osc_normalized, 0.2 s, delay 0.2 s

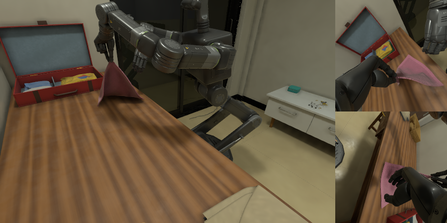R 403 -102 142, 34 -19 -92, 15 98 -15, 36, tips 15 21 124, 21 73 125, 4 72 125, -12 73 122, -27 75 109. L 563 24 245, -1 5 -100, -31 95 5, 0, tips 14 -37 126, 23 -49 125, 7 -53 127, -10 -43 56, -22 -42 51. Base. Camera 577 960 471, -27 -82 -51, -95 31 0

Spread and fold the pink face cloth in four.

[-0.038, 0.118, -0.081, -0.072, -0.069, 0.100, 0.24, 0.000, 0.000, 0.000, 0.000, 0.000, 0.000, 0.000, 0.000, 0.000, 0.000, 0.000, 0.000, 0.000, 0.000, 0.000, -0.006, 0.003, 0.034, 0.000, 0.000, 0.000, 1.00, 0.000, 0.000, 0.000, 0.000, 0.000, 0.000, 0.000, 0.000, 0.000, 0.000, 0.000, 0.000, 0.000, 0.000, 0.000, 0.000, 0.000, 0.000]
